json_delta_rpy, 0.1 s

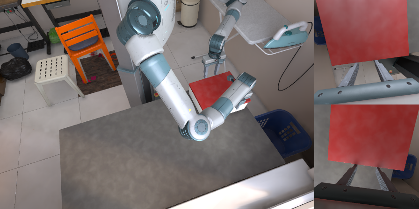R 530 -125 106, -1 4 -100, 79 61 2, 71. L 372 95 104, 4 -1 -100, -79 -61 -2, 61. Base. Camera 383 -759 1048, -24 48 -85, 94 34 -7

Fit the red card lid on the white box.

{"right": {"position": {"x": -0.1, "y": -0.1, "z": -1.0}}, "left": {"position": {"x": -0.1, "y": -0.1, "z": -1.1}}}
